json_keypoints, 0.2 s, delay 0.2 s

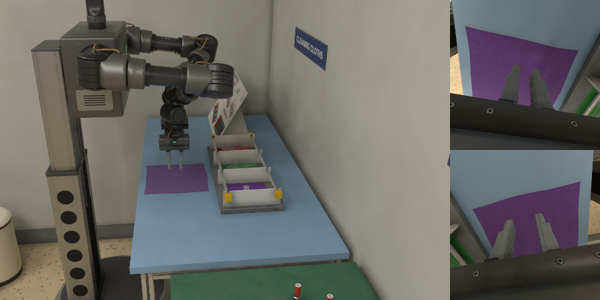R 301 -102 913, 0 0 -100, -100 1 0, 32. L 305 107 913, 0 0 -100, 100 -2 0, 16. Base. Camera 310 -1626 1662, 11 90 -41, 99 -11 1
{"right": {"points": [301.4, -102.3, 1033.4, 327.5, -102.8, 913.5, 275.5, -102.1, 913.4]}, "left": {"points": [305.1, 106.5, 1032.9, 323.5, 106.3, 913.0, 287.2, 107.0, 912.9]}, "base": [0.0, 0.0, 0.000]}

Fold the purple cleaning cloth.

{"right": {"points": [300.3, -104.3, 1033.3, 326.3, -104.6, 913.3, 274.4, -103.9, 913.3]}, "left": {"points": [305.1, 104.5, 1032.8, 323.3, 104.4, 912.8, 287.1, 105.0, 912.8]}, "base": [0.0, 0.0, 0.024]}
